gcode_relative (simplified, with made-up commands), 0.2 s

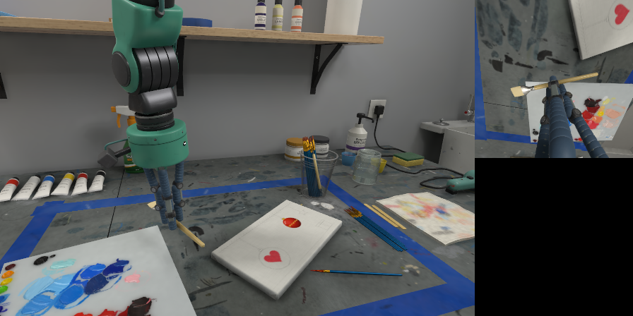R 630 171 66, 5 -8 -100, -54 -84 4, 16. Camera 137 183 379, 90 -27 -35, -28 -96 2

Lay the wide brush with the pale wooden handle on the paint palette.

G91 G1 X-33.3 Y26.9 Z-2.9 A0.2 B0.0 C-7.1 S8.8
